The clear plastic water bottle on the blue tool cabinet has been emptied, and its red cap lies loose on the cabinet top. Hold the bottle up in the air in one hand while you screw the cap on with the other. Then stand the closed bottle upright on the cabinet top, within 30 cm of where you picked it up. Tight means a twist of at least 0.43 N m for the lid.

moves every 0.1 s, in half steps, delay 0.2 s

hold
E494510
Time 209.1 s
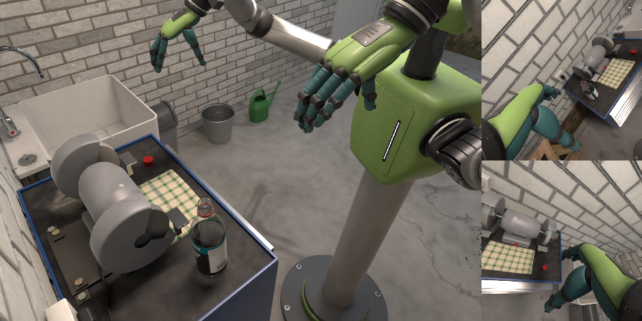C542 R459591446500600500404500472096t515488623i521606624m504606625r487607622l472604602e513590518 L535566352499600501596500529096t515512623i521394624m504394625r487393622l472396602e606563304

E481533
E467558
E461570
E467559
hold
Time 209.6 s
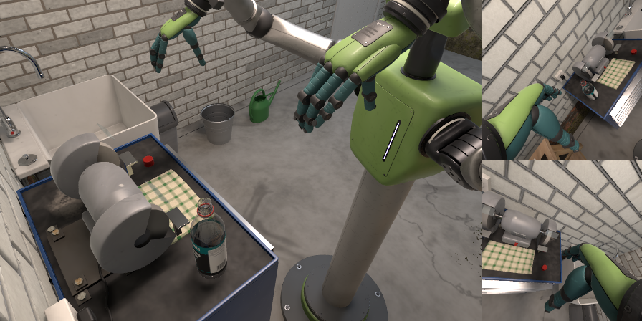C542 R459591446500600500404500472096t515488623i521606624m504606625r487607622l472604602e513590518 L535566352499600501596500529096t515512623i521394624m504394625r487393622l472396602e606563304

hold
hold
hold
hold
hold
hold
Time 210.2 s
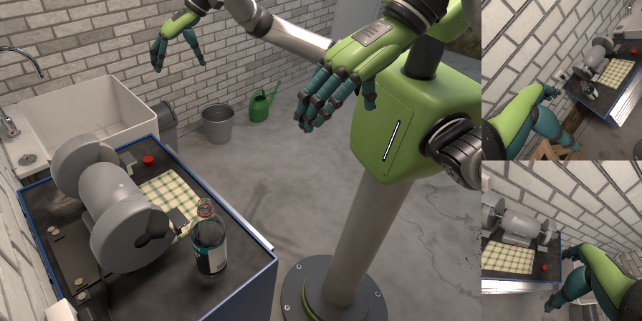C542 R459591446500600499404500472096t515488623i521606624m504606625r487607622l472604602e513590518 L535566352499600501596500529096t515512623i521394624m504394625r487393622l472396602e606563304

hold
Ri501500500r500492501l500499501
Ri502500500m501500500r500462496l502480507
Rm502500500r502438471l505448498
Rm502500500r502448450l507438471
Ri501500500r503476452l505460452
Rr501496474l502488464
Rl500501484
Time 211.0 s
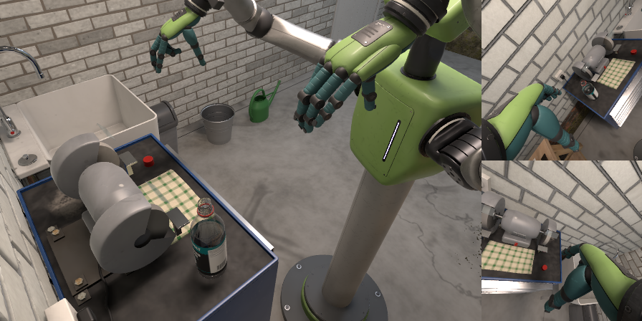C542 R459591446500600499404500472096t515488623i523606624m506606625r490541582l478542588e513590518 L535566352499600501596500529096t515512623i521394624m504394625r487393622l472396602e606563304

Rr500500498
R495510502500502500500t500505501i500491501m500494500r500500499l500501497 L497508497503500503500t500499500r500504500l500503501
R484530503500504500500t500511501i500486501m500489500 L494520493508498507500t500493502i500503501m500502500
R477546504500506500500t500511501i500487500m500488500 L489534489515494512500t500499501i500502501r500502500l500501500
R474550505500506500500t500513500i500489500m500488500 L483546487522494517500t500494502i500502501r500501500l500500501
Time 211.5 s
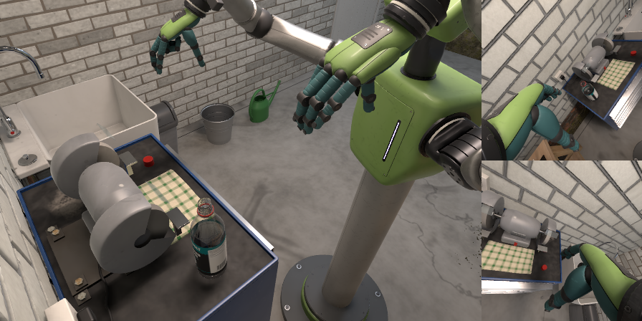C542 R458594447500600499404499473090t515493624i524596626m506600625r490540566l478539560e513592518 L534568351497600503595502530096t515510624i521395624m504394625r488397622l472399603e607565302

R474548505500506500500t500512500i500488500m500488500 L480554484525494518500t500501500i500501500m500502500l501502501
R477546504500508500500t500513500i500495500m500488500 L481558482526492521500i500501500m500502500
R474550505500508500500t500505500i500495500m500495500 L479562482528490521500t500502499l500499500
R476546506500506500500t500504500i500497500m500495500 L479560482526492521500t500501500
R476548506500506500500t500501500i500499500m500499500 L478560483526492522500
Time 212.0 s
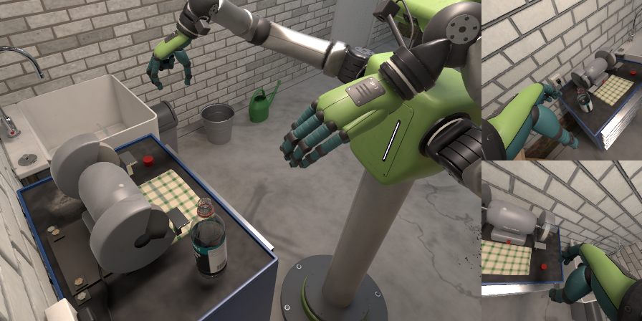C542 R451608448500600499402500479056t515511624i524582625m506583625r490540566l478539560e513598520 L528582348478594525592511538096t515508624i521398625m504397625r488397622l473399604e615582292

R474548505500508500500t500509499i500496499m500495499r500500498l501500498 L478562483528492523500
R475548504500508500500t499500500i500499500m500499500r500500499l501500500e499514502 L479564482528492521500
R474548505500506500500t500507500i500496500m500496500r500500499l500500499 L479564482528492521500
R476546506500506500500t500498500i500501500m500501500r500500501l500500501 L480560484526490521500
R476548506500506500500i500501500 L478562483528490521500
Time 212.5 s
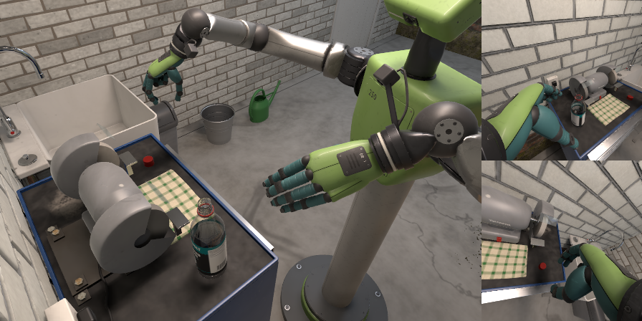C542 R445619449500600500401500485049t515515624i524579625m506579625r490540565l479539559e512602520 L522597344460580544586517548096t515509624i521398625m504397625r488397622l472398604e625596288

R475546504500506500500t500497500m500501500 L478562485528492523500
R474546505502508501500 L478562485526492522500
R476548506502508501500 L478562483526492521500
R477546504500506500500 L478560483526490521500
R478542502499506502500 L480556486525490520500
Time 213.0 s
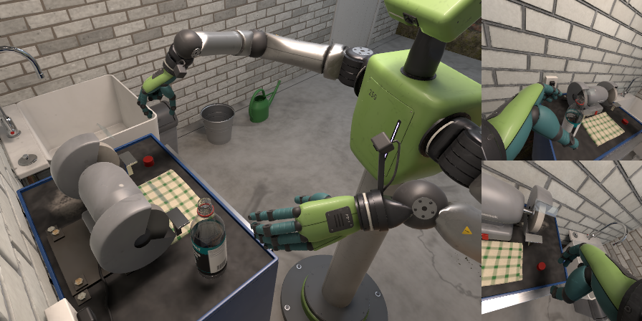C542 R438632451500600500400500492050t515514624i524579625m506579625r490540566l479539560e511608520 L515613340441557557578520559096t515509624i521398625m504397625r488397622l472398604e636608288

R480538503499506502500 L483550489521494518500
R483534504500504500500e499506497 L483546489520494516500
R486526503 L486536491517494513500
R490516503500502500500 L491520495510496508500
R496510500 L497510497506498507500
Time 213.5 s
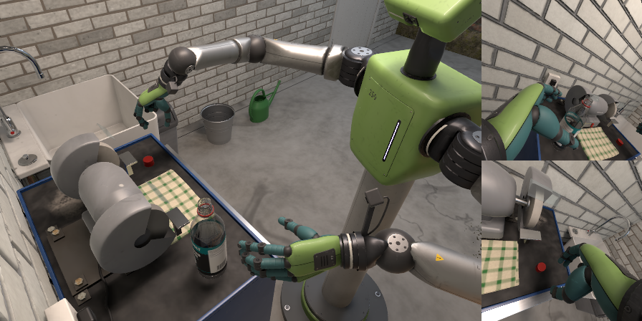C542 R432643452500600500400500496050t515514624i524579625m506579625r490540566l479539560e511612518 L510627337430534563571519568096t515509624i521398625m504397625r488397622l472398604e638612288

R497508501 L497508497505498504500
R496508500500502500500 L494510498505498504500
R496508500 L494510500e494512500
R496508500 L496510500503500503500e496518500
R496508500 L497512497505498504500e500520500
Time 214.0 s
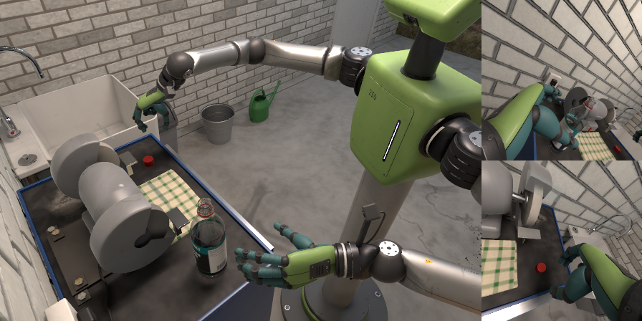C542 R431646452500600500400500498050t515514624i524579625m506579625r490540566l479539560e510613518 L509630336427527563568518571096t515509624i521398625m504397625r488397622l472398604e636613288

R496506499 L496508499505498504500e497522501
R496506499 L494510504505500504500e496530500
R497508501500502500500 L494510504505500504500e497538503
R497508501 L497512497505498504500e502542505
R494514500 L495518492509496505500e505558510
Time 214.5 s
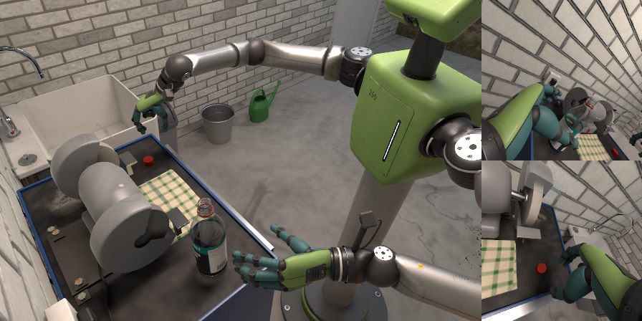C542 R430648452500600500400500499050t515514624i524579625m506579625r490540566l479539560e510614517 L507633337426522564568518572096t515509624i521398625m504397625r488397622l472398604e635621288

R486528497500502500500 L484534496517494513500e496602522
R478540496 L474550501523492519500e490648543
R475546493500502500500 L469554508523492519500e485668567
R476546491 L468550516523492517500e482668589
R476546489 L471540519520492514500e481644597
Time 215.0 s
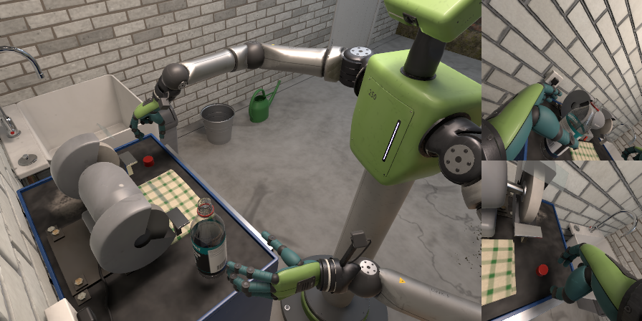C542 R426655452500600500400500500050t515514624i524579625m506579625r490540566l479539560e509616515 L503641336422505562562515577096t515509624i521398625m504397625r488397622l472398604e634643293

R476544489 L474532518517494513500e479614595
R481540489 L479526516513496511500e481586585
R484530492 L484520513510498508500e486558565
R491514495 L493508508
L497502501
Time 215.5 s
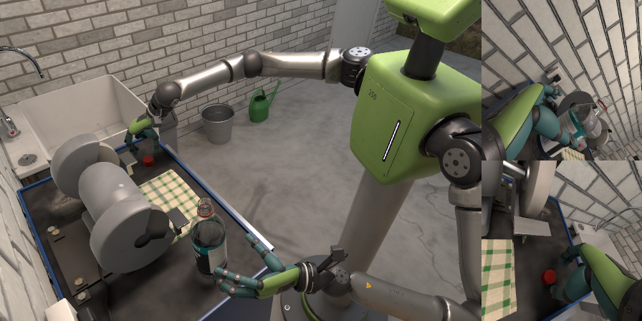C542 R419667449501600500400501500050t515514624i524579625m506579625r490540566l479539560e507622507 L496650341420485557557509582096t515509624i521398625m504397625r488397622l472398604e628681321

L500500500
hold
R502504501 L497500503
R506518500500502500500 L488502510e485512516
R508530501 L477504521e474522529
R506536500 L463504531500498500500e459526536
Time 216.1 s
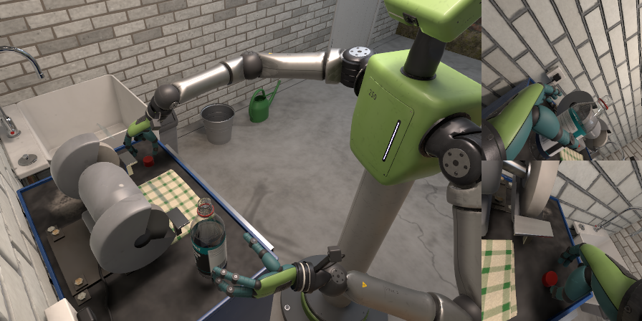C542 R419668448500600500400500500050t515514624i524579625m506579625r490540566l479539560e507622507 L495651341420484557557509582096t515509624i521398625m504397625r488397622l472398604e628681322

R503534499499500502500 L452504536e449526540
R500528500 L450502537e447522540
R500518500 L453502534
L462500526
L473500520
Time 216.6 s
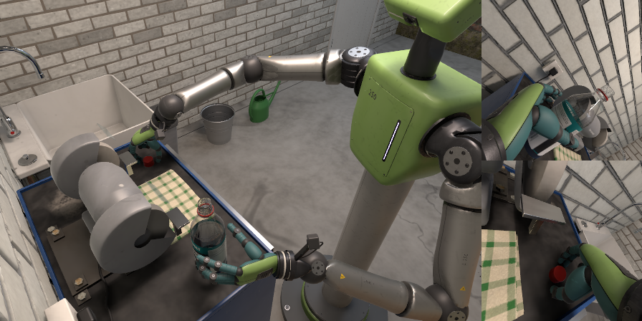C542 R421677448500600500400500501050t515514624i524579625m506579625r490540566l479539560e508626508 L485652350419484557556509582096t515509624i521398625m504397625r488397622l472398604e616688331

L480498514
L486500508
Rm501501500 L494500504
hold
hold
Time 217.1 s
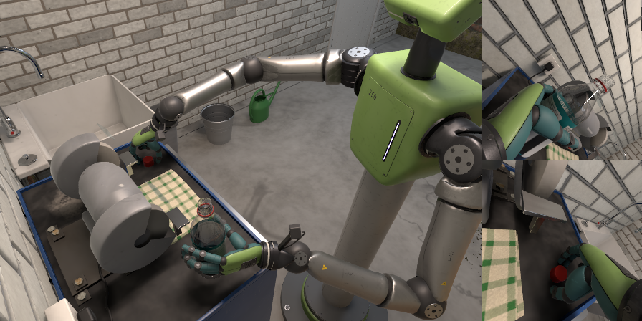C542 R421677448499600500400499501050t515514624i524579625m506579625r490540566l479539560e508626508 L477652355419484557556509582096t515509624i521398625m504397625r488397622l472398604e608689336

R500502500 Lt500499500i500501500
Rm500500501 Lt500494500i500506500m500505500r500505500l500503502
Li500506500
Lt500495500i500505500m500505500r500505500l500504502
Lt500495500i500506500m500505500r500505500l500504502
Lt500494500i500506500m500505500r500505500l500505502
